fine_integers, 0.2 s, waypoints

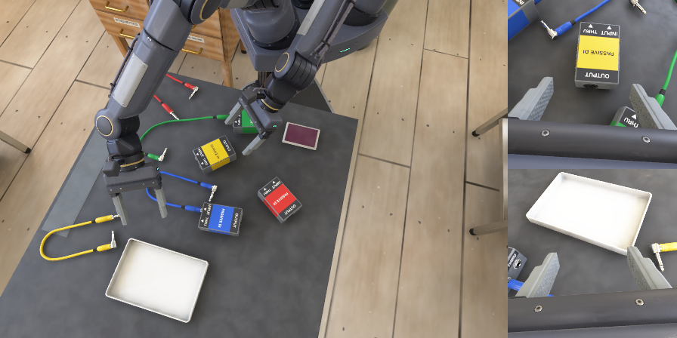R 503 -654 75, 78 -13 -61, -16 -99 0, 80. L 384 -374 85, 9 -64 -76, -99 -14 0, 90. Camera 726 -466 766, -33 13 -93, 35 94 1
50349,-65383,7506,27456,-2219,13576,7991,38376,-37442,8503,19548,-16981,7167,8990

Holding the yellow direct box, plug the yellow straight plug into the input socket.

49629,-67390,7464,26531,-4547,13101,7991,38362,-37426,8520,19547,-16984,7174,8990
